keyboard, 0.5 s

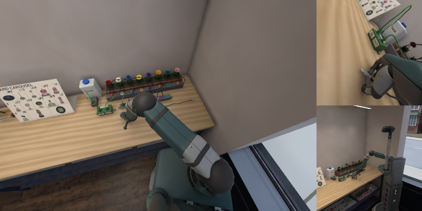R -265 895 430, 5 100 7, -80 0 60, 4, tips 18 33 106, 18 60 108, 7 44 74. Base. Head 10 57. Camera 893, 0 84 54, 100 0 0

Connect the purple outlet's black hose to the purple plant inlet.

> d1 f2 x1 thumb 0 -1 -1 index 0 -1 -1 middle 0 0 -3
